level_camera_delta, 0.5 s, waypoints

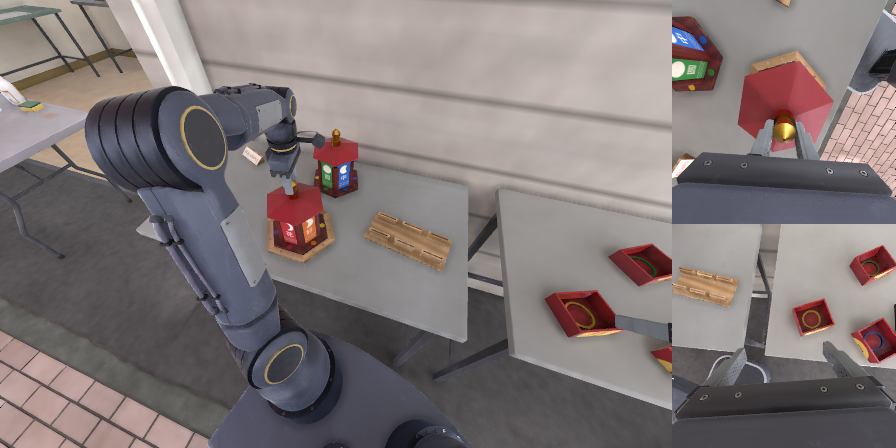R 514 395 110, 8 86 50, 99 0 -16, 110. L -125 462 511, 0 100 0, -16 0 -99, 29. Camera 674, 0 78 63, 100 0 0

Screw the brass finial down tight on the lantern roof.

R500500500500500500500 L501501501501627500510
